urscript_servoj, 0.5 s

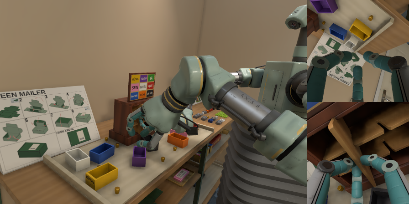R joints 86 -6 -126 84 72 -129 -35, 636 -26 136, 88 -42 -22, -40 -42 -82, 2, tips 0 -8 145, 10 7 146, -6 1 145. L joints 43 71 -24 111 108 -88 6, 522 381 240, 55 -31 -77, -45 67 -59, 24, tips 0 20 147, 17 -10 147, -17 -10 147. Torso joints 373. Base. Camera 388 837 456, 22 -95 -24, -97 -24 9
servoj([1.5009, -0.0995, -2.1984, 1.4683, 1.2605, -2.2571, -0.6055]) # right
rq_move(252) # right
set_thumb([0.000, -0.008, 0.145]) # right
set_index([0.010, 0.007, 0.146]) # right
set_middle([-0.006, 0.001, 0.145]) # right
servoj([0.7499, 1.2305, -0.4265, 1.9405, 1.8825, -1.5416, 0.1036]) # left
rq_move(213) # left
set_thumb([0.000, 0.020, 0.147]) # left
set_index([0.017, -0.010, 0.147]) # left
set_middle([-0.017, -0.010, 0.147]) # left
set_torso([0.373])
set_base([0.000, 0.000, 0.0000])

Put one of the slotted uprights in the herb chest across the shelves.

servoj([1.5037, -0.0910, -2.2032, 1.4479, 1.2196, -2.2052, -0.6473]) # right
rq_move(234) # right
set_thumb([0.000, -0.014, 0.146]) # right
set_index([0.016, 0.010, 0.147]) # right
set_middle([-0.011, 0.004, 0.145]) # right
servoj([0.7489, 1.2310, -0.4259, 1.9408, 1.8822, -1.5409, 0.1031]) # left
set_thumb([0.000, 0.020, 0.146]) # left
set_base([0.000, 0.000, -0.0002])
